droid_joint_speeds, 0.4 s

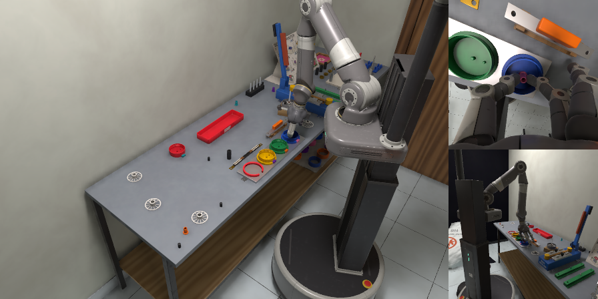R joints 44 43 -6 140 -18 -14 77, 284 -271 853, 10 -11 -99, -18 -98 9, 9, tips 0 -17 176, 30 95 176, 0 15 178, -30 98 175. Torso joints 877. Base. Camera 355 1282 1949, 14 -77 -62, -98 -18 0

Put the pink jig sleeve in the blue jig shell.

[0.00, 0.00, 0.00, 0.00, 0.00, 0.00, 0.00, 0.95, 0.000, -0.027, 0.009, 0.000, 0.000, 0.000, 0.000, 0.037, 0.016, 0.000, 0.000, 0.000, 0.000, 0.000, 0.000, 0.000]
